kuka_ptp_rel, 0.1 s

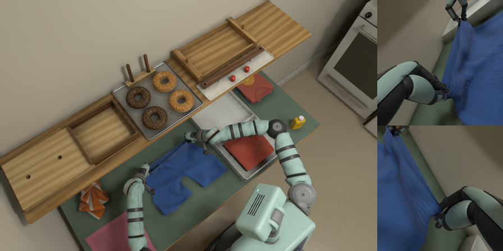R joints 105 52 -90 90 76 -43 61, 666 -58 83, 16 9 -98, 85 49 18, 0, tips 12 44 100, 20 48 106, 4 32 99. L joints 69 59 -39 83 105 -62 -1, 664 200 82, 14 -16 -98, -66 72 -22, 0, tips 9 -37 104, 18 -38 104, 3 -43 106. Torso joints 145. Base. Camera 187 306 1473, 36 -27 -89, -62 -79 -1

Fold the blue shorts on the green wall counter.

R: PTP_REL {A1 -0.87, A2 -1.09, A3 0.04, A4 -1.93, A5 -0.65, A6 0.85, A7 -0.64}
L: PTP_REL {A1 -0.17, A2 -1.24, A3 0.02, A4 -1.93, A5 -0.69, A6 0.93, A7 -1.25}
